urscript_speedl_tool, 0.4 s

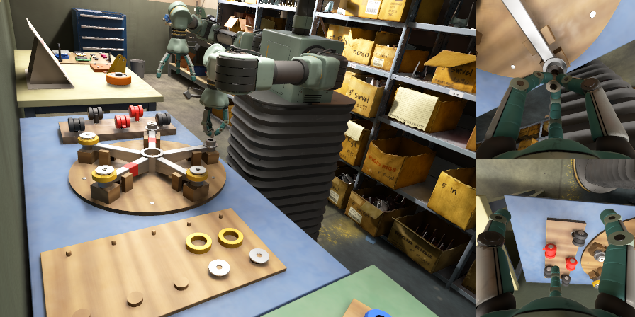R -226 302 1420, 0 100 0, 10 0 -99, 142, tips 0 -82 147, 71 41 147, -71 41 147. L -42 399 1053, 0 100 0, -51 0 86, 9, tips 0 9 146, 12 -7 146, -13 -7 146. Base. Camera 523, 5 42 91, 99 -12 0

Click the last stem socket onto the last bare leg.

speedl(in_tool([0.000, 0.000, 0.000, 0.00, 0.00, 0.00]), a=5) # right
rq_move(0) # right
set_thumb([0.000, 0.000, 0.000]) # right
set_index([0.000, 0.000, 0.000]) # right
set_middle([0.000, 0.000, 0.000]) # right
speedl(in_tool([0.003, 0.001, 0.022, 0.00, 0.00, 0.00]), a=5) # left
rq_move(255) # left
set_thumb([0.000, 0.000, 0.000]) # left
set_index([0.000, 0.000, 0.000]) # left
set_middle([0.000, 0.000, 0.000]) # left
set_base([0.000, 0.000, 0.000])
